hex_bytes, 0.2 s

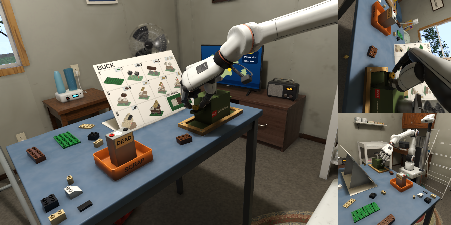R 76 298 794, -3 86 50, -100 -1 -5, 12, tips 21 43 176, 22 90 178, 9 62 105, -14 57 94, -31 55 84. Base. Camera 398, -3 37 93, 100 9 0

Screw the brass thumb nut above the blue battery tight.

7FB8028038417FF859FFF80B8587F58007F0801800800800800800800800800800800800800
